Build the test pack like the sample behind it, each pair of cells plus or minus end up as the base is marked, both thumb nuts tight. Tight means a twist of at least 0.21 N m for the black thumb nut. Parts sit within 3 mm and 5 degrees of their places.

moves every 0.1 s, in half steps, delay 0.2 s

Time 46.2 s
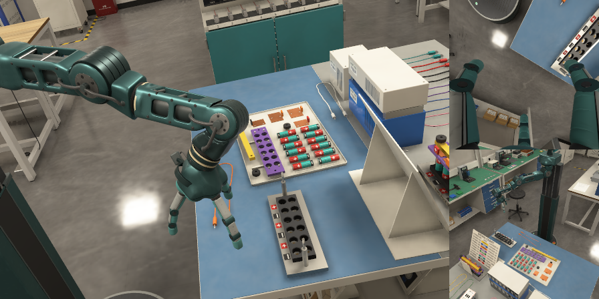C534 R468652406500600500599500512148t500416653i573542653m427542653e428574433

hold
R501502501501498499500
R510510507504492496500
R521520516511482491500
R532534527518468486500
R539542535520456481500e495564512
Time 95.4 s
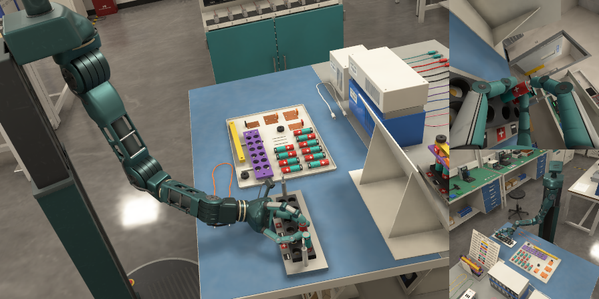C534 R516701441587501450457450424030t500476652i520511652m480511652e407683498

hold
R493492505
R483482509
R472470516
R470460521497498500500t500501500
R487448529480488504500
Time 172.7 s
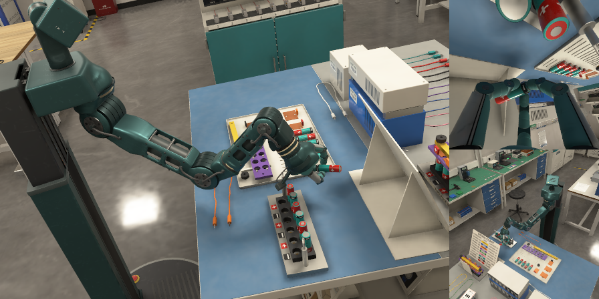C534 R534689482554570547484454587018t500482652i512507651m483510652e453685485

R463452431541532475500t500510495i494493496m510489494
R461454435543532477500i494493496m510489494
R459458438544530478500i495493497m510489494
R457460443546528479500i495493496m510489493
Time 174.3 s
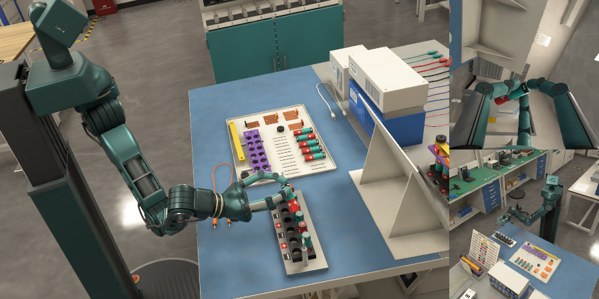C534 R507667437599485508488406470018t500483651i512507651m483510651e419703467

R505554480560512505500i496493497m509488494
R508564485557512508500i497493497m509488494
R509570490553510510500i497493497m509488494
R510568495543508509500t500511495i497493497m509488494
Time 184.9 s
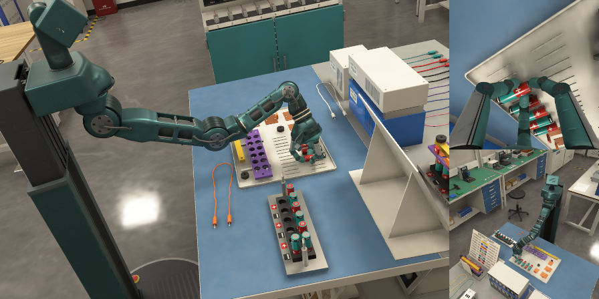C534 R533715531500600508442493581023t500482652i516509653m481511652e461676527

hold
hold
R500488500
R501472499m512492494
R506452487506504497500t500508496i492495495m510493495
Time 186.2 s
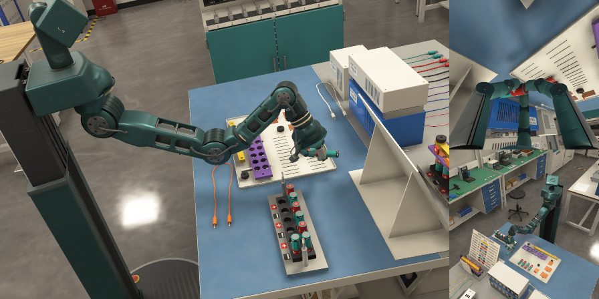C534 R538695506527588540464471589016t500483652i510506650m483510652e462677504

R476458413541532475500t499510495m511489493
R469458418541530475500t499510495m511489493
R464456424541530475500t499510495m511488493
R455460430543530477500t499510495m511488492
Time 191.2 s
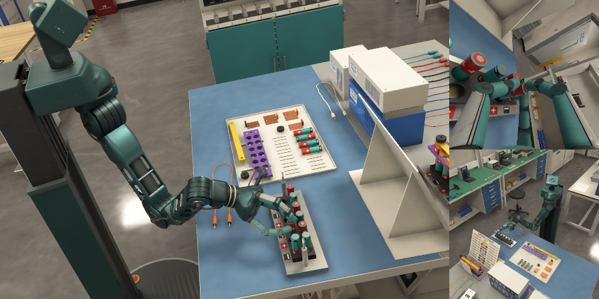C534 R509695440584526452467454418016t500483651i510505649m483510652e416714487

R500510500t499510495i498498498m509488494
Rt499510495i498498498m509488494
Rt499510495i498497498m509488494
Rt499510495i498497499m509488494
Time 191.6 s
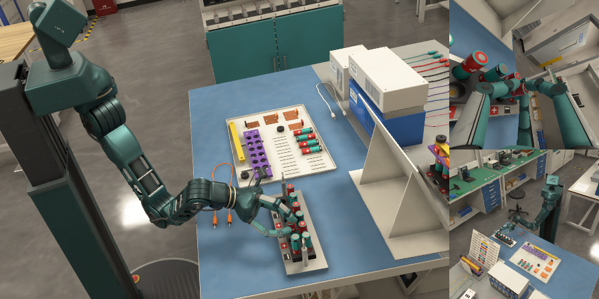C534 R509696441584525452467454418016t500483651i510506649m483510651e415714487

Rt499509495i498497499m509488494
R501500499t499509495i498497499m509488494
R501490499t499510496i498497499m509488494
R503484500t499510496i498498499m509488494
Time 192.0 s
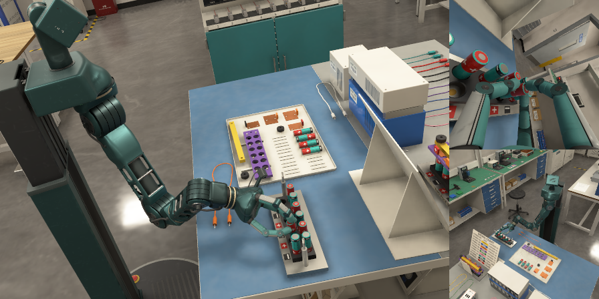C534 R509696440584525452467454418016t500482651i510506649m483510651e415714487

R500480500t499511495i498498499m510488493
Rt499511495i498498499m510488494
Rt499511495i498498499m509488494
Rt499510495i498497499m509488494
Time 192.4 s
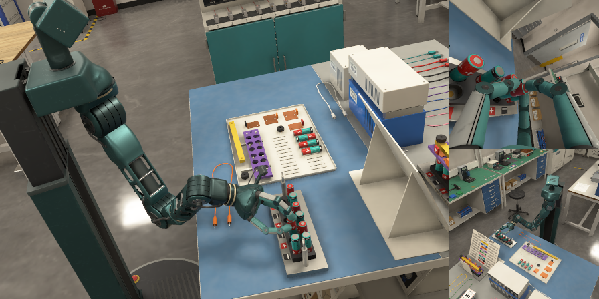C534 R509693440584526452467454418016t500482651i510506649m483510651e417713486

Rt499510495i498497499m510488494
Rt499511495i499497499m510488493
Rt499511495i499497499m510488493
Rt499510495i499497499m510488493
Rt499510495i499497499m509488494
Rt499510495i499497499m509488494
Rt499510495i499497499m510488494
Rt499510495i499497499m510488494
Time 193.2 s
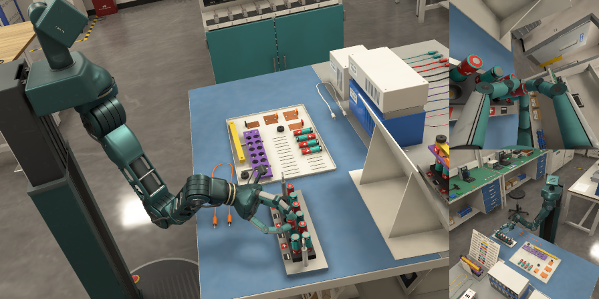C534 R509693440584526452467454418016t500483651i509505649m483510651e417713486

R500504503497500503500t499510495i499497499m510488494
R500508503494500503500t499510495i499497499m510487493
R501512501t499510495i499497499m510487493
R500514500t499510495i499497499m510487493
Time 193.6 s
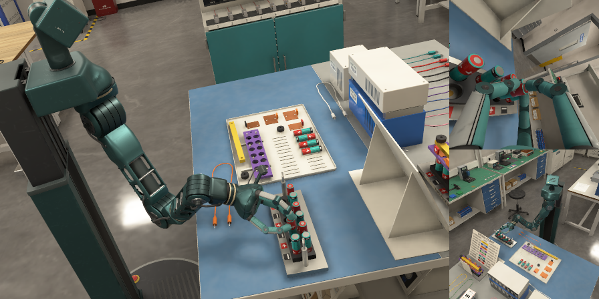C534 R509694441584526452468452419016t500483651i509505649m483510652e417713486

R500512500t499510495i499497499m510488493
R500510500t499510495i499497499m510488493
R500506500t499510496i499497499m510488494
Rt499510496i499497499m509488494
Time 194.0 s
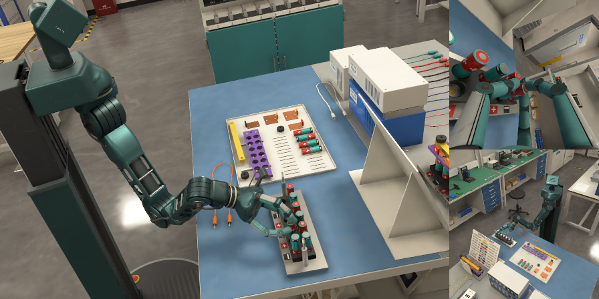C534 R509696441584526451468451419016t500482651i509505649m483510651e416714487

Rt499510495i499497499m509488494
Rt499511495i499497499m510488494
R499502501t499511495i499497499m510488494
R500506500t499510496i499497499m510488494
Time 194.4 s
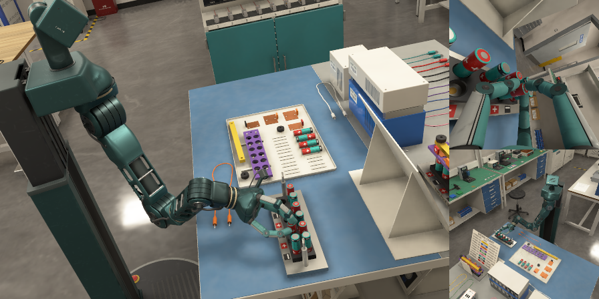C534 R509697441584526452468451419016t500483651i510506649m483510652e415714487

R500512500t499510495i499497499m510488493
R500512500t499510495i499497499m510488493
R500510500t499508496i499498499m508491495
R500506500t500503499i500499500m503497499
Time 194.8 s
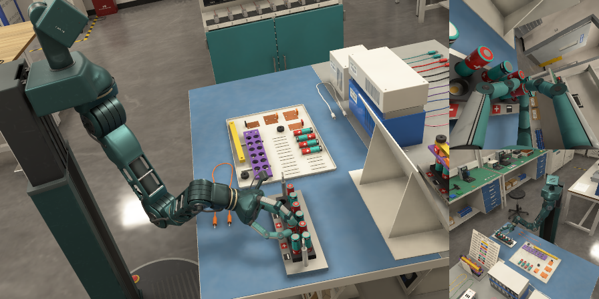C534 R509698441584526452468451419016t500483652i510506649m483510652e415715488

Rt500499500i501500500m499500500
Rt500499500i501501500m499501500
Rt500498500i502501500m498501500
Rt500498500i502501500m498501500
Rt500497500i503502500m497501500
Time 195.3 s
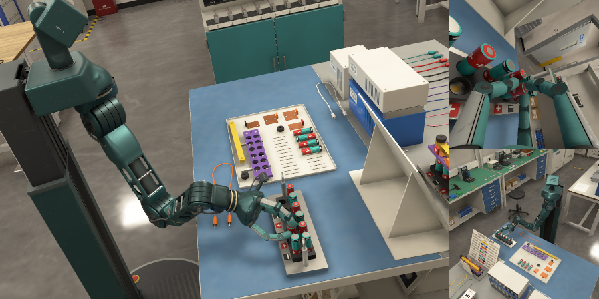C534 R509699441584526452468451419019t500481652i511506650m482511652e414715488

Rm499501500
Ri504502501
Rt500499500i505503502
Rt500499500i506503502
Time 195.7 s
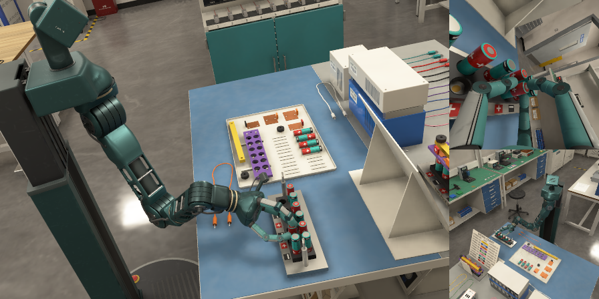C534 R509699441584526452468451419025t500477652i514508650m479512652e414715488

hold
Rt500499500i503502501
hold
hold
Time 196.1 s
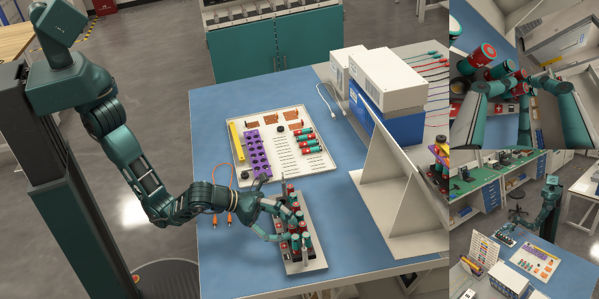C534 R509699441584526452468451419030t500476652i520511652m479512652e414715488

R493488505
R483474509
R471456514
R465442512501502501500t500499500
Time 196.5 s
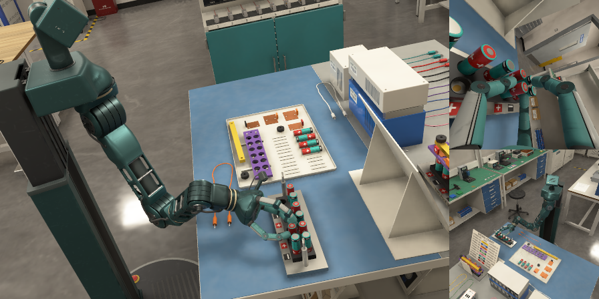C534 R508698441584526452468451419031t500476652i520512652m479512652e414715488

R471428484509510502500t500503499i496498499m504498499
R486418453519518503500t500501500i500500501m500500501
R517422445529522507500t500503499i496498498m504498498
R546434458539522511500t500499501i502501501m499501501
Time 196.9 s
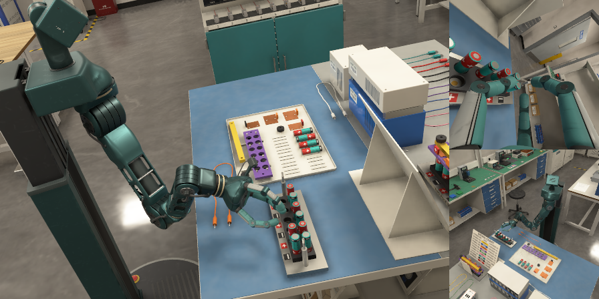C534 R501683439580530448463456418028t500477652i519511652m481511652e420710481

R572454492545518513500
R586470527546512515500
R589486559543508518500
R588496579541506518500
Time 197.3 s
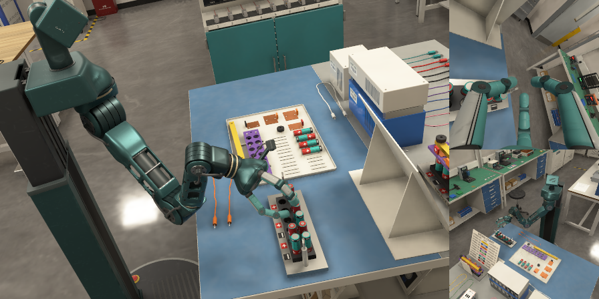C534 R514673436569553451455478413030t500476652i520512653m480511653e438693471

R581504595536504519500
R573510607532502521500
R564514614528500520500
R555518618525498520500
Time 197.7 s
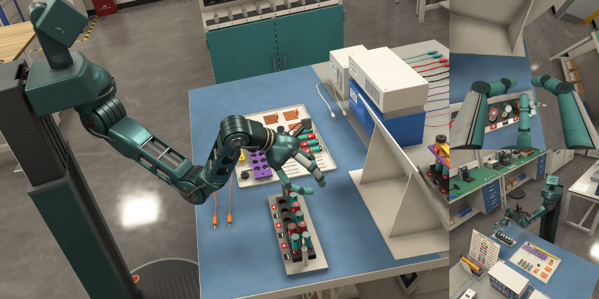C534 R531674455558574466454495411031t500476652i520512653m480511653e452681478

R547520621522498520500
R539520624519500520500
R532522626518500519500
R524526629517498520500
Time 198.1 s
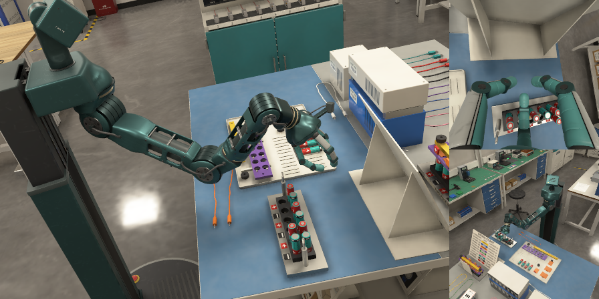C534 R540678477547585478455502411031t500476652i520512653m480511653e459676487

R515528630514498521500
R509528630511498521500
R502530629509498519500
R495532628508498518500
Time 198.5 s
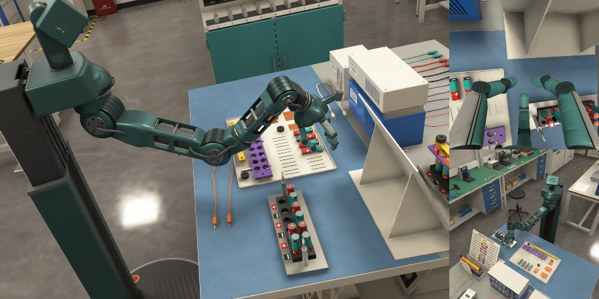C534 R545685508532594488454504411031t500476652i520512653m480511653e465670504

R488534627505498518500
R482534627504496520500
R474538627504496520500
R469540623502498518500
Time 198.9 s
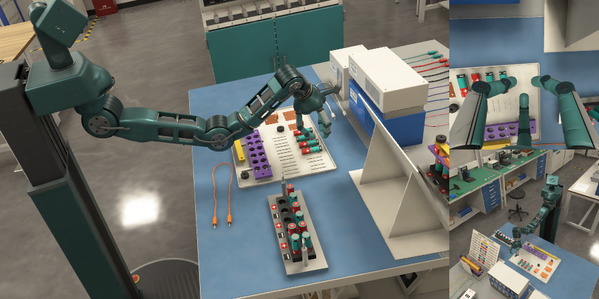C534 R542692535518598493455501411031t500476652i520512653m480511653e467668518

R465540616499498516500
R463538607498496514500
R463538588498496511500
R470534570498498509500
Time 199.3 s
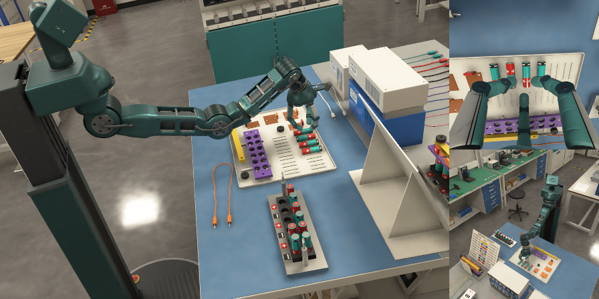C534 R534700560505600492457495410031t500476652i520512653m480511653e465667532

R477528546
R486520528500498503500
R494512513
hold
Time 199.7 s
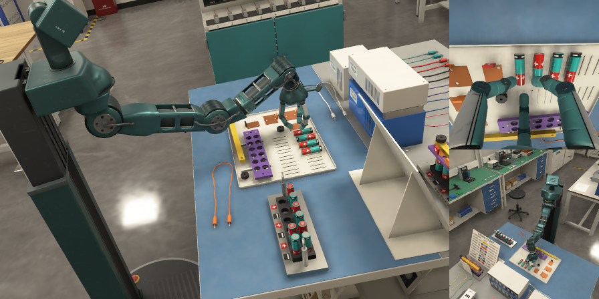C534 R529706571501600491459492409031t500476652i520512653m480511653e462668538

hold
hold
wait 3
R499512499
R499522499
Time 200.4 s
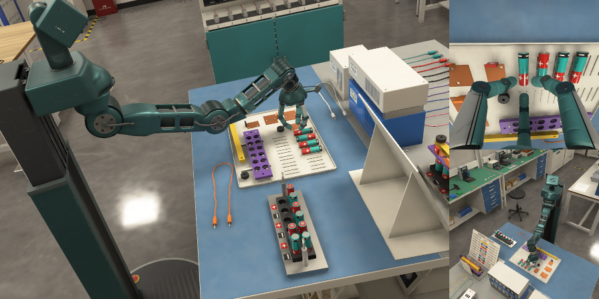C534 R529707571501600491459493409031t500476652i520512653m480511653e462668539

R501528499
R501526499500502500500
R500528500
R500524500
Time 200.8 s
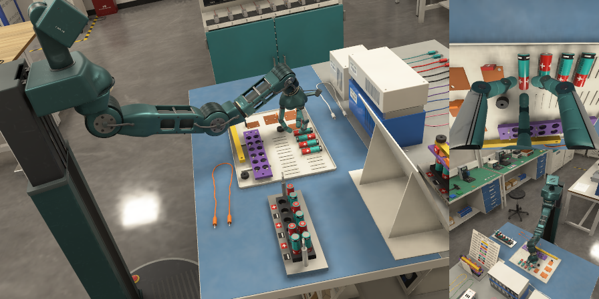C534 R529711571501600491459492409031t500476652i520512653m480511653e461670538

R500516500
hold
hold
Rt500502500i498499500m503498500
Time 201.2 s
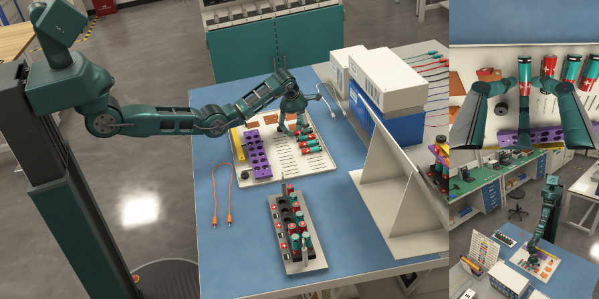C534 R529715571501600491458493409030t500477652i520511652m480511653e461671538

Rt500505500i496498500m505497500
Ri496497500
Rt500504501i500500499m501499500
Rt500501499i496498498m504498498
Rt500505497i491495495m509495495
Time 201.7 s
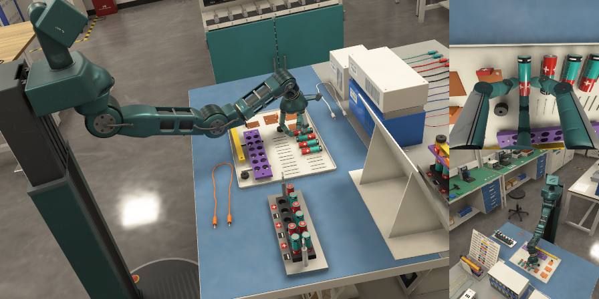C534 R529715571501600492458493409024t500481652i518510653m483510653e461671538

Rt500509495i486492493m514492492
Rt500510496i486492493m513492493
Rm511494494
Rm507496497
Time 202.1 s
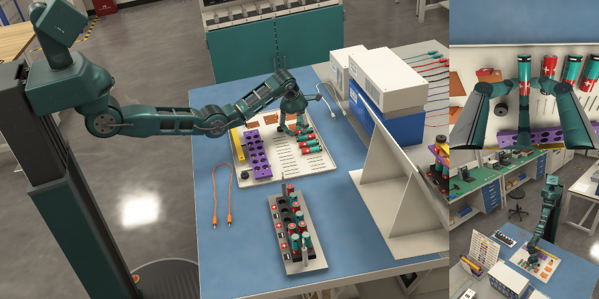C534 R529715571501600492458493409018t500482651i517510652m487507651e461671538

Ri487492494
hold
Ri487491493
R499500499i487491493
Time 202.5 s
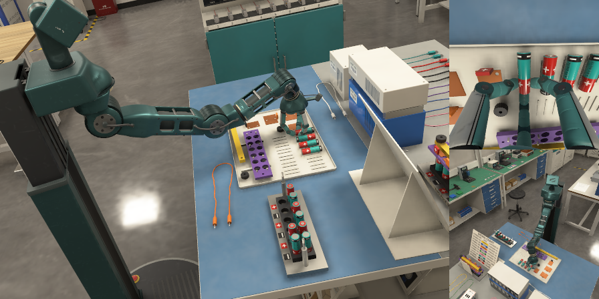C534 R529715571501600492458493409017t500482651i516510652m488507651e461671538

R499488499i487491493
R500472497t500508496i489491494m505497497
R504450487499504499500t500507497i492492496m502498499
R507442468497512500500i492492496
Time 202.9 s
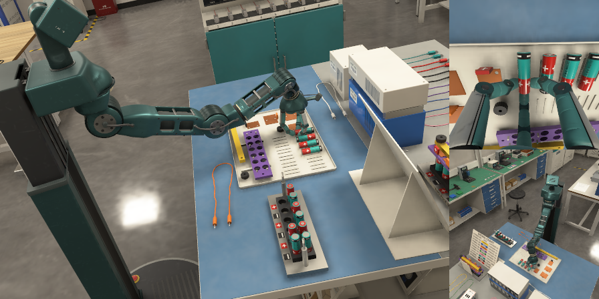C534 R529713571501600491458492409017t500482652i516509652m488507651e461671538

R510450436499526501500t500508496i490491494m504498498
R512468406499538501500t500509496i489490493m506497497
R509486389499546501500t501510495i487489492m507496496
R505496384501548501500i488489493
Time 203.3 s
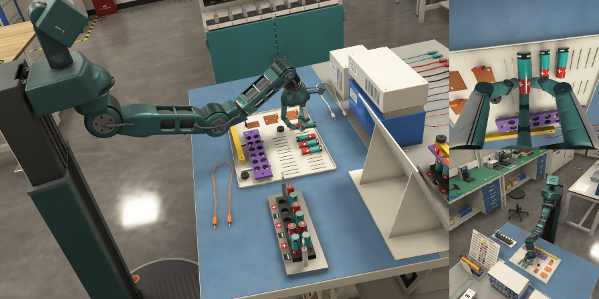C534 R530704561499600490447492416018t500482652i517510652m488507651e463669536

R501506382503548500500t501510495i488489493m506496497
R497512381503548500500t501510495i488488492
R493518383503548500500t501510495i488488492
R491522381504546498500t501510495i488488492m505497497
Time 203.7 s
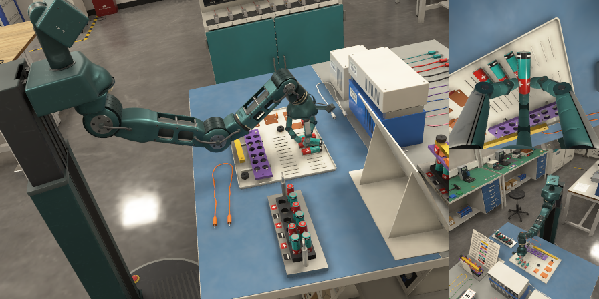C534 R531704534496600493419493442017t500482651i516509652m488507651e462677521

R489524387504544496500t501511495i488488493m505497498
R489526393504540496500t501511495i489488493
R490526410504532496500t501510495i489488493
R492524428501526496500t501510495i488488492
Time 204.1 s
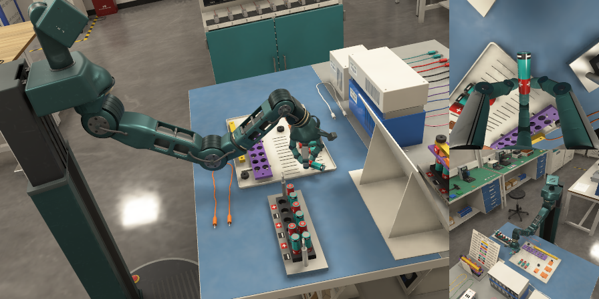C534 R529708513497600498405496468017t500482651i516509652m488507651e459683511

R496522453498518496500t501511495i488487492
R496520472500510497500t501511495i488487493m504497498
R498512487t501511495i489487493
Rt501510495i489487493
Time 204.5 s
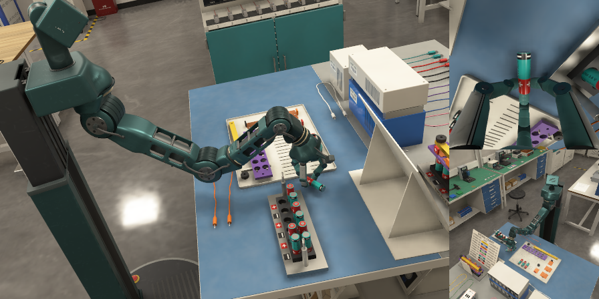C534 R528714499499600500401499484017t500482651i516509652m488507651e454689503

Rt501511495i488487492m504497498
Rt501511495i488487492m503498498
Rt501511495i488487492
R500504500t501511495i489487492
R500508500t501510495i489487492m503498499
R500510500t501510495i489487492
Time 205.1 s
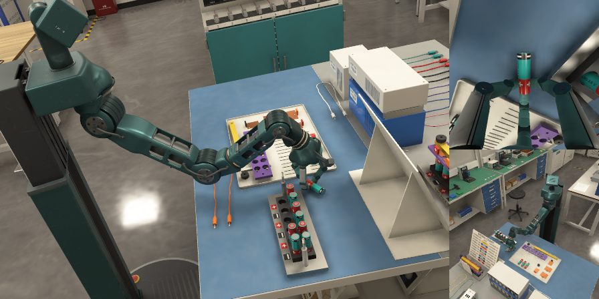C534 R528714499500600500401500485018t500482651i516509652m488507651e454690503

R500508500t501510495i489487492
Ri489487493
R500502500t501508497i491491495m502498499
Rt500503499i497497499m501499500
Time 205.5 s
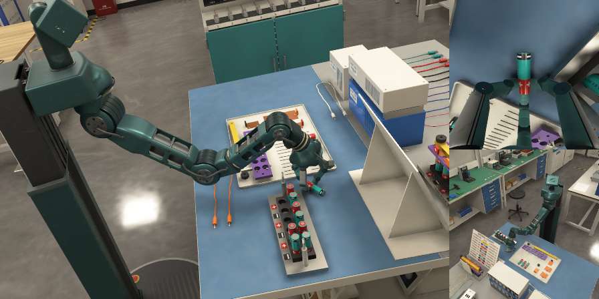C534 R528716499500600500401500485018t500482651i516509652m488507651e453691503

Rt500499500i501500500m499500500
Rt500499500m499501500
Rt500498500i501501500m498501500
Rt500498500i502501500m497501500
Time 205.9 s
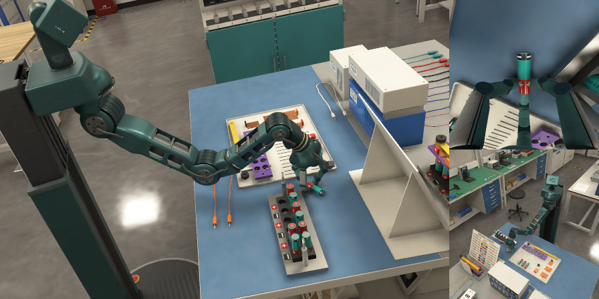C534 R528716499500600500401500485020t500480652i518510652m487507652e453691503

Rt500497500i503502500m497502500
hold
Rt500500499
hold
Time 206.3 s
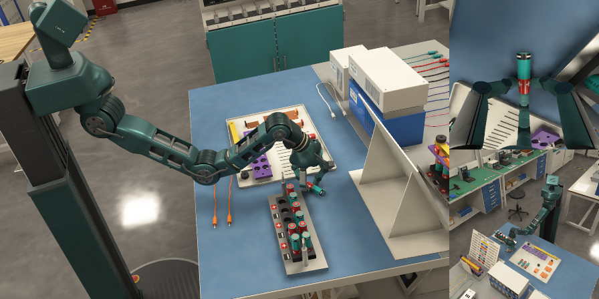C534 R528716499500600500401500485025t500478652i519511652m485509651e453691503

Ri501501500
Rt500501500
hold
Ri499500500
hold
R500498500
R500486500
R500472500
R503458497499494501500t500499500m498501500
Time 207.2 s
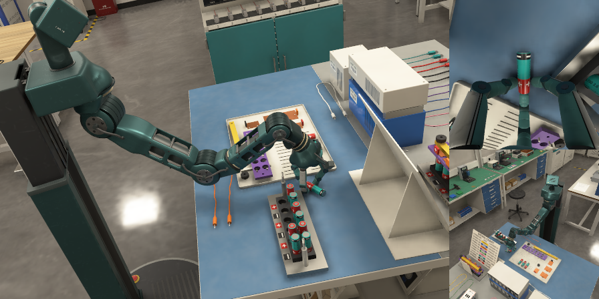C534 R528716499499600500401499485026t500479651i520512652m483510652e454690503

R504452493499486504500t500499501m497502501
R509458487499472507500t500499501
R512474481498460509500t500499501
R513486477498452511500m499501500
